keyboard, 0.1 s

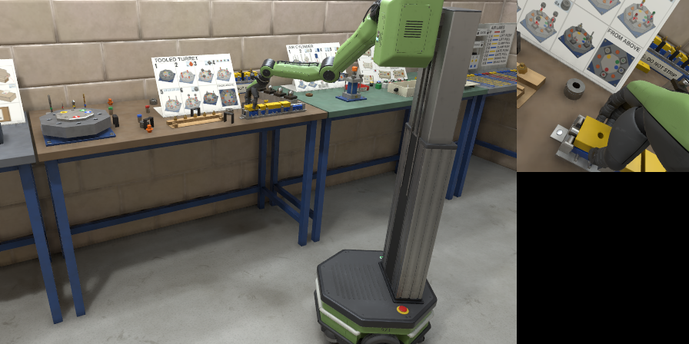R -19 551 2030, -6 100 -7, -47 3 88, 34, tips 15 22 124, 24 71 125, 6 71 125, -10 43 56. Base. Camera 1472, 1 41 91, 100 -3 0

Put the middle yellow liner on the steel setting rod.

> f1 s1 j1 x15
